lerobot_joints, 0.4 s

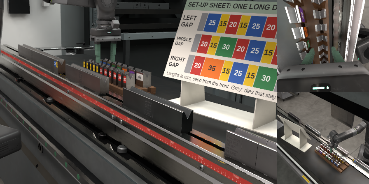R joints 43 25 70 0 85 72, 378 -385 109, 0 0 -100, -90 43 0, 55. Torso joints 349. Base. Camera -744 -1184 339, 84 48 -25, 50 -86 3
{"j1.pos": 43.1, "j2.pos": 25.4, "j3.pos": 69.6, "j4.pos": 0.2, "j5.pos": 84.8, "j6.pos": 72.4, "grip.pos": 50, "t1.pos": 349.1, "forward.pos": 0.0, "left.pos": 0.0, "turn_left.pos": 0.0}

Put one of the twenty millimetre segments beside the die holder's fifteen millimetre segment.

{"j1.pos": 42.9, "j2.pos": 27.2, "j3.pos": 74.8, "j4.pos": 0.2, "j5.pos": 77.8, "j6.pos": 72.5, "grip.pos": 50, "t1.pos": 349.0, "forward.pos": 0.0, "left.pos": 0.0, "turn_left.pos": 0.0}
